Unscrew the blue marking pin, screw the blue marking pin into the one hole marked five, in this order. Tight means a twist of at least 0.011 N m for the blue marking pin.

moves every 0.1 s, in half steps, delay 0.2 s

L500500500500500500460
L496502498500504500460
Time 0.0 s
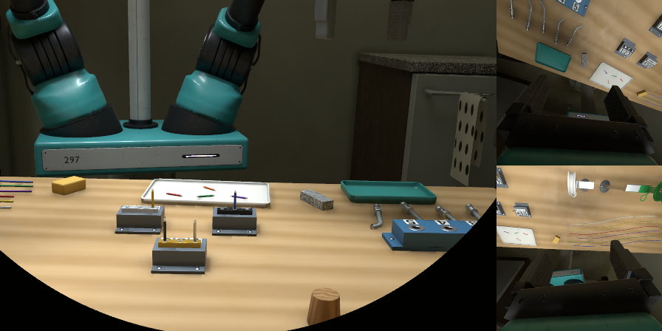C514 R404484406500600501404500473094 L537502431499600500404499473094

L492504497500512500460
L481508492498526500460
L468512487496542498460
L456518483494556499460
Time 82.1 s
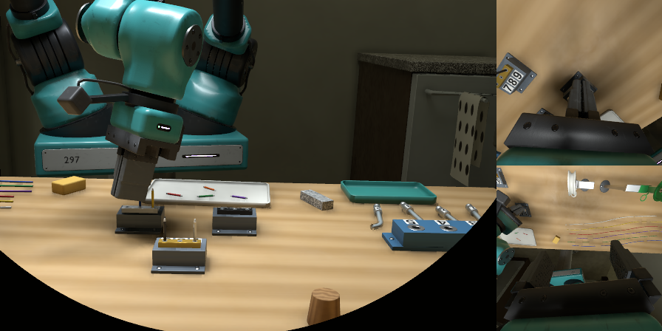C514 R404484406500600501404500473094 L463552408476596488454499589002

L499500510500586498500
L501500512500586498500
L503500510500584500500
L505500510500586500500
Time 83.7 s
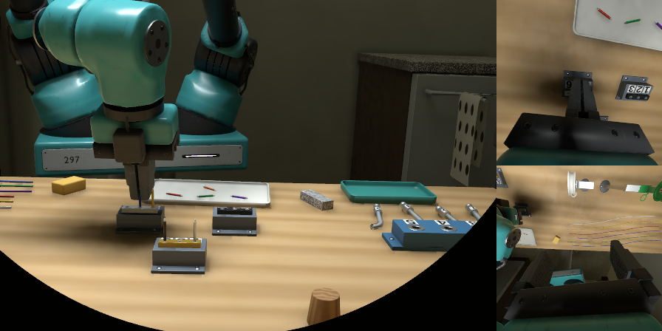C514 R404484406500600501404500473094 L467552414501596526600500496002

L495500507500472500506
L490500503500446500500
L488500497498424500500
L487498493498416500500
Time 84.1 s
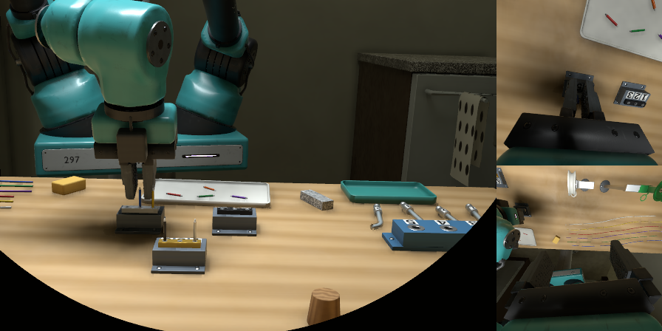C514 R404484406500600501404500473094 L465552415496596526598499518005

L489498491500414500500
L493500489500414500500
L495500486500412500500
L497500486498412500500
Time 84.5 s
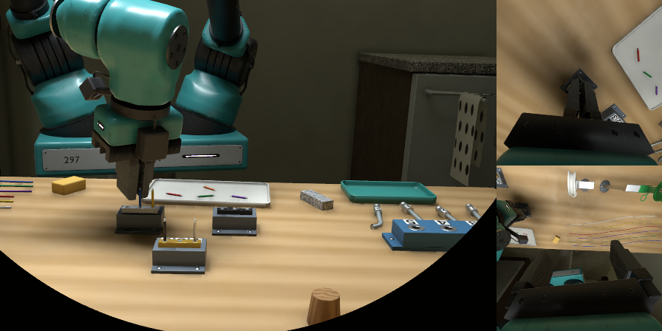C514 R404484406500600501404500473094 L463552414483597520574499568006

L497500486498414500500
L499500488500416500500
L501500488500416500500
L501498488498416500500
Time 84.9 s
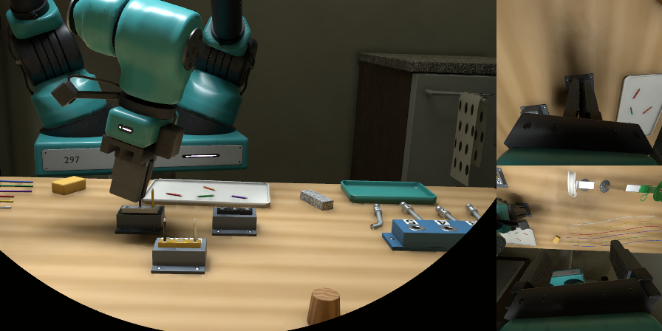C514 R404484406500600501404500473094 L462552411475597505516499599005

L501500488498414500500
L503498490498418500500
L505500489500424500500
L507500489500426500500
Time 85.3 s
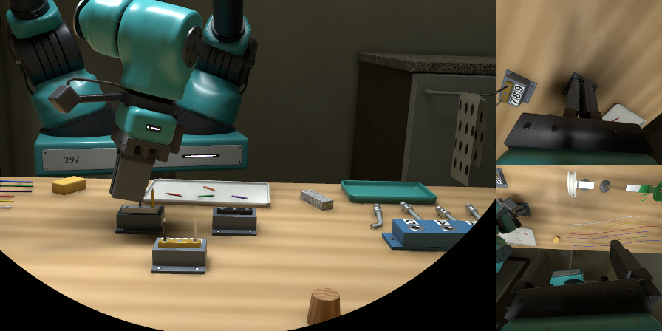C514 R404484406500600501404500473094 L463552408478597487448500585005

L509500491500428500500
L510500495498430500500
L510500495498430500500
L510500497498432500500
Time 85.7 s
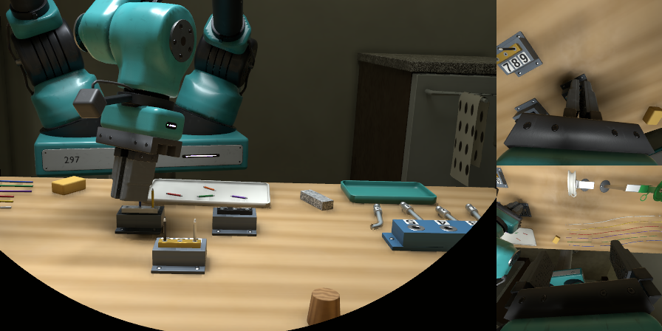C514 R404484406500600501404500473094 L464552406487597478414500551005

L512500501500428500500
L511500505500428502500
L508500503498436500500
L506500503500452500500
